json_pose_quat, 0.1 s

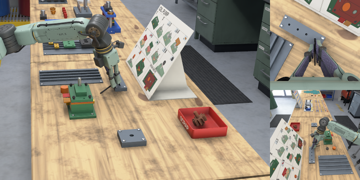R 815 150 40, 32 18 -93, 40 -91 -4, 4. Base. Camera 388 -1304 668, 31 86 -40, 95 -32 4
{"arm": {"position": [0.815, 0.150, 0.040], "rotation": [0.055, -0.962, -0.199, -0.177], "gripper": 0.004}, "base": [0.000, 0.000, 0.000]}

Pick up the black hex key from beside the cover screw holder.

{"arm": {"position": [0.813, 0.149, 0.046], "rotation": [0.053, -0.961, -0.206, -0.175], "gripper": 0.000}}
